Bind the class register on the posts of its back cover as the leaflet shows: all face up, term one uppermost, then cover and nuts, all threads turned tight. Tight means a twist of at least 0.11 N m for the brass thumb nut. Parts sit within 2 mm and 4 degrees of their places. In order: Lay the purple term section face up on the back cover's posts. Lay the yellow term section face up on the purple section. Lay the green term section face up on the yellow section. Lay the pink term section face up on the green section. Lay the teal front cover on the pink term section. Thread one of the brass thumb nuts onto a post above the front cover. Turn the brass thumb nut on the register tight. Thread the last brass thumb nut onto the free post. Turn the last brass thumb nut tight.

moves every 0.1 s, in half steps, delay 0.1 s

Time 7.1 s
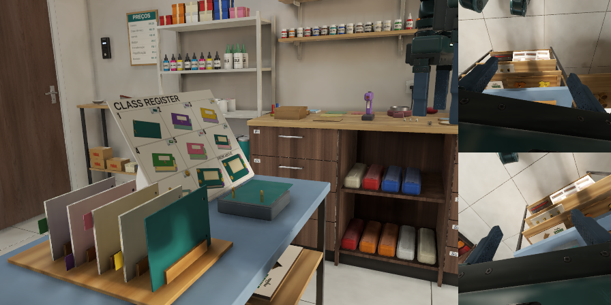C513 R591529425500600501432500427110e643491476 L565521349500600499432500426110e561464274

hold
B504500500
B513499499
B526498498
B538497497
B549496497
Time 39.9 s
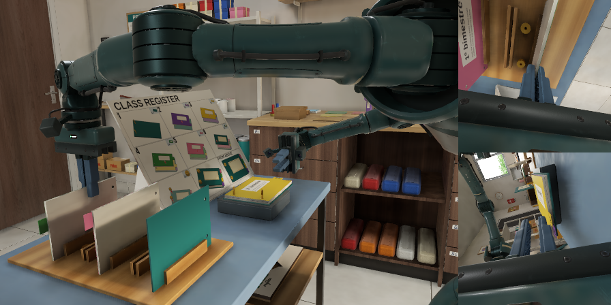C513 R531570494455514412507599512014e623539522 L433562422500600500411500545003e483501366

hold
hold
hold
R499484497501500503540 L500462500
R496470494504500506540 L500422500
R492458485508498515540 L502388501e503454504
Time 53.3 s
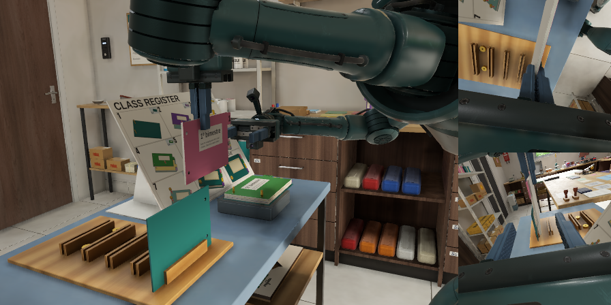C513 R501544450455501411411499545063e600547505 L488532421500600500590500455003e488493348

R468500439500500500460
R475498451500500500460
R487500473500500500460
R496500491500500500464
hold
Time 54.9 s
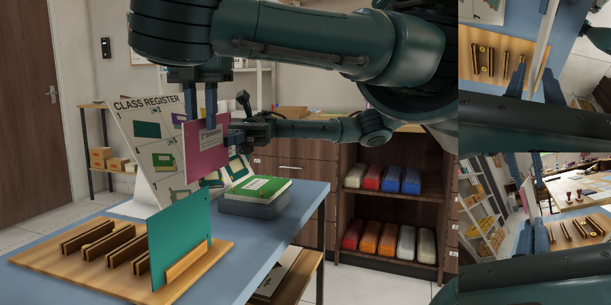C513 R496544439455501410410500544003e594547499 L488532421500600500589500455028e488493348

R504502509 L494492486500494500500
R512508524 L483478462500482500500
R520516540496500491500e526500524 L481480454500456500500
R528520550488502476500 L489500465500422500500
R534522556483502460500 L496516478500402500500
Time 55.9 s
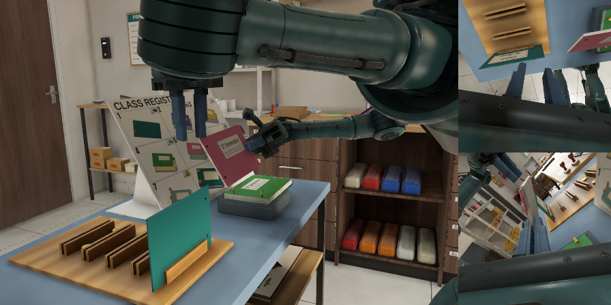C513 R510553462453504412432563539003e610545513 L484535408501600500563500577028e494497335

R534522551474502442500 L498520479500396500500
R534522551476504443500 L496520478499396502500
R534522551476504443500 L498520479497396501500
R535522550474502442500 L498520479500396500500
R533526546475502447500 L498520479500394500500
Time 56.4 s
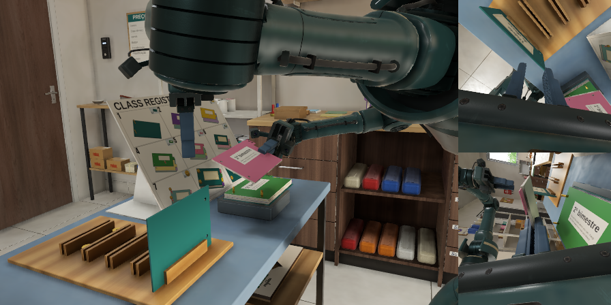C513 R520559476454509412479596520003e619540520 L483541402500600500469500595028e497500329

R527536539480502456500 L498520479500394500500
R518538527486502470500 L497518480500406500500
R509534514494500486500 L497514485500426500500
R503524504498500495500 L498510490500452500500
L500504496500480500500
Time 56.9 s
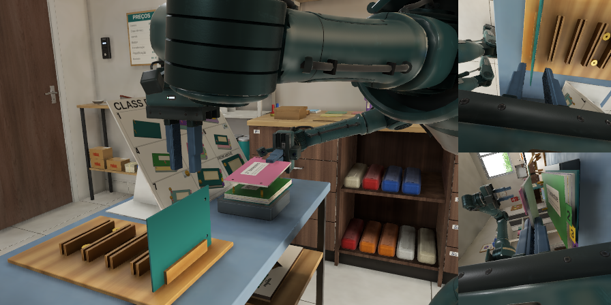C513 R525568482455510411504599509003e620541520 L482546397500600500412500547028e500502325

R500502500 L500500500
hold
hold
R500504500497500501500 L501512498
R500510500 L502526496
R501512498497500501500 L500534496
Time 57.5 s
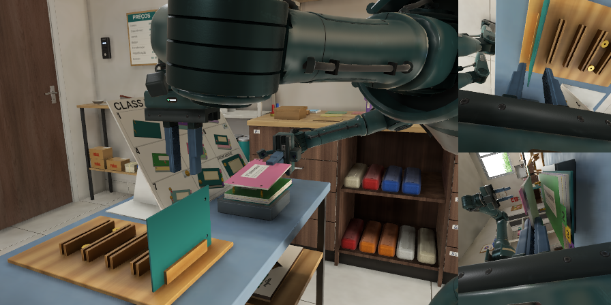C513 R525569482455509411504600508003e620542520 L482547397501600500411500545028e501502324

R501508498 L499534497
R500506500 L501532498
R501502503 L501528498499500502500
R503502504 L500526500
R503502504503500499500 L500526500
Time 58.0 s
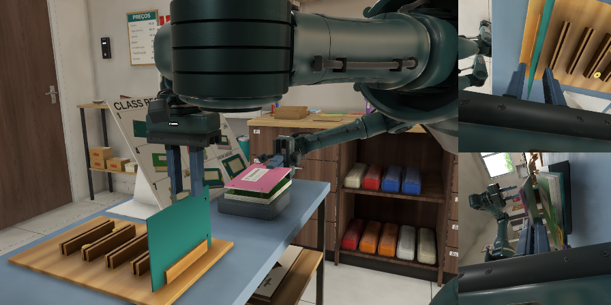C513 R525571482455508411504600508003e620543519 L482556396500600500411500545028e501503324

R499506502505500498500 L500524500
R496508498506500496500 L500518500
R499506497 L500510500
hold
hold
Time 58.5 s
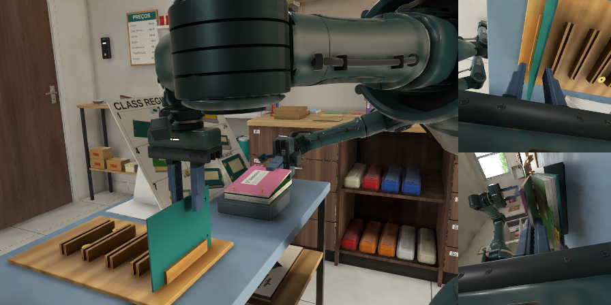C513 R525572482455512412505599511003e620542520 L482561396500600500411500545028e501503324

hold
R498500499500500500511 L500500500500500500472
hold
R500500500
hold
hold
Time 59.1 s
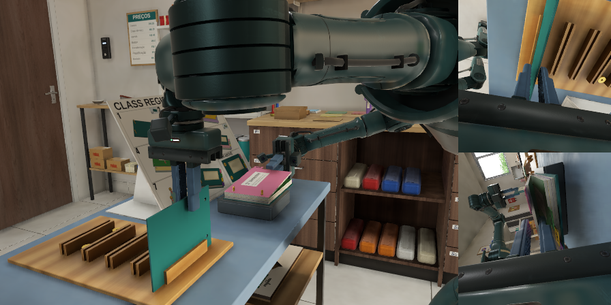C513 R525572482455513412506599511014e619542520 L482561396500600500411500545004e501503324

hold
hold
hold
R508500515
R521500542
R529492558
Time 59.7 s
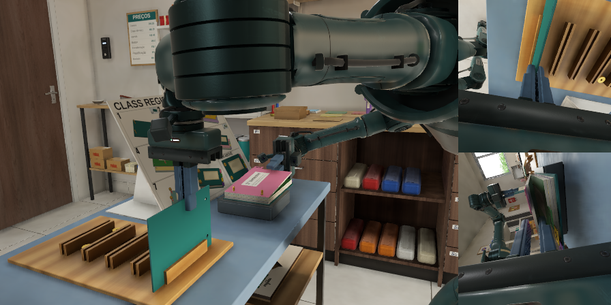C513 R526572485455513412506599511014e621541520 L482561396500600500411500545002e501503324

R527478552
R517474533
R506486514
hold
hold
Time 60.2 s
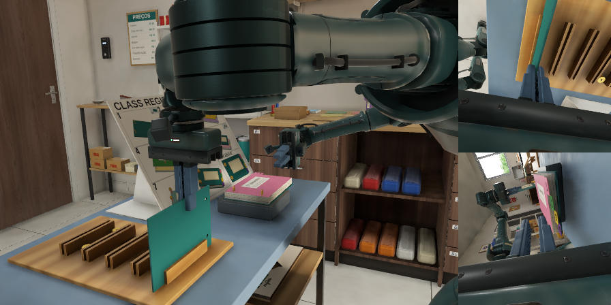C513 R531568494455513412506599511014e624539523 L482561396500600500411500545002e501503324

hold
R499486497501500503540 L500466500
R496470494502500505540 L501432503499504497500
R492460485506498514540 L501408507500522500500
R484458474511498526535 L503404513500544500500
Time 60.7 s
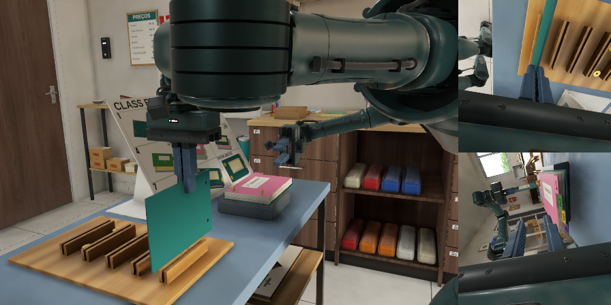C513 R530563493455512412500599514038e625537523 L483548397500600500414500552002e500502325

R474464462517498538500 L503434520498570499500
R469474455520498544500 L504470527498592499500
R467480451521496547500 L505488530500600500500
R467480451520496549500 L506490528500600500500
R468480452520498549500 L506490528500602500500
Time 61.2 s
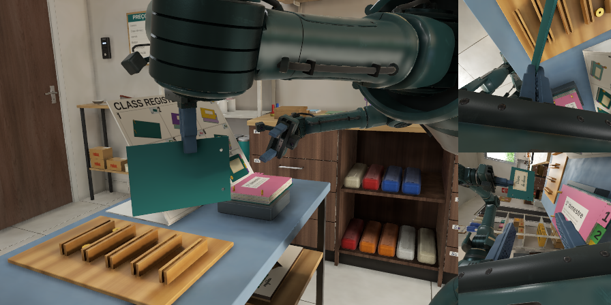C513 R521555480453509412460586530064e620540521 L484538403500600499481501598002e495500332

R468480452520498549500 L506490528500602500500e488486523
R468480452520498549500 L506490528501602498500e487486525
R468480452519498546500 L506488528501602498500
R468480452519496546500e467506481 L506490528500602500500
R467480450520496549500 L505490530502602501500
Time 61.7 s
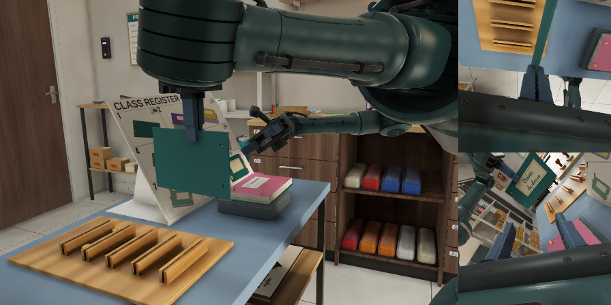C513 R512550467453504412426553542064e613544515 L486535411500600499571501571002e491498339

R469480450520498549500 L505490530502602501500
R468480452521498547500 L506490528500602500500
R472482459519498541500 L506488528500600500500
R476484463515498537500 L506490528500598500500
R482490470512498529500 L504492522500582500500
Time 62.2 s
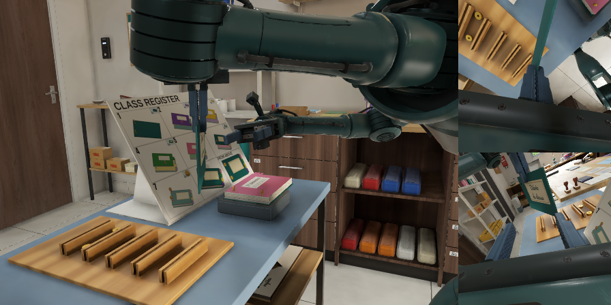C513 R504545455455501411411509545064e603547508 L487532419499600500598501482002e488497347

R488494480508498520500 L503494515500560500500e495492518
R493496492504500509500 L503496508500532500500
R499498497
hold
L500500500500500500500
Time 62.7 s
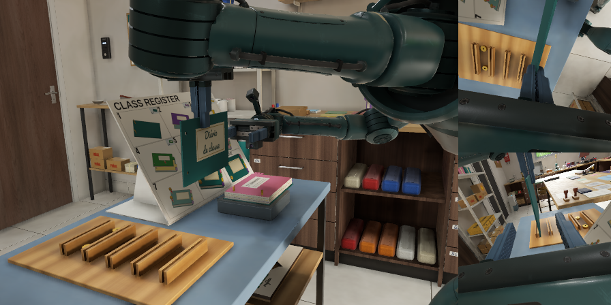C513 R502544452455501411411499545064e601547506 L488531421499600500590500455002e487496349

R497500496500500500460
R485500472499500502460
R472500445499500502460
R471500438500500500460
R475500451500500500460
